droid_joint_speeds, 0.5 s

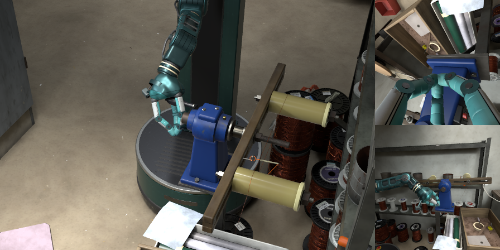R joints -10 13 89 -27 -53 -92, 611 93 894, 55 38 -74, -56 83 1, 0, tips 0 -5 153, 5 3 152, -5 3 151. Torso joints 733. Camera 1820 479 2075, -71 -21 -67, -29 96 1

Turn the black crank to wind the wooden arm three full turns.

[0.09, 0.66, -1.26, -0.27, 0.57, 0.36, 1.00, 0.000, -0.055, 0.041, 0.060, 0.034, 0.066, -0.059, 0.034, 0.066, 0.000]
